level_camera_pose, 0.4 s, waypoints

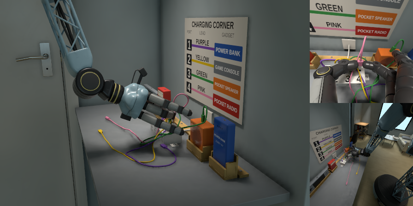R 48 294 940, 89 41 21, 25 -4 -97, 9, tips 0 -20 157, 30 94 176, 0 13 161, -30 95 177. Camera 393, -1 27 96, 100 2 0
R512574485589541521525496403009t500500500i500500500m500500500r500500500

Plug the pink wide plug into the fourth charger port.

R512574485589541521525496403000t500504499i500499501m500491496
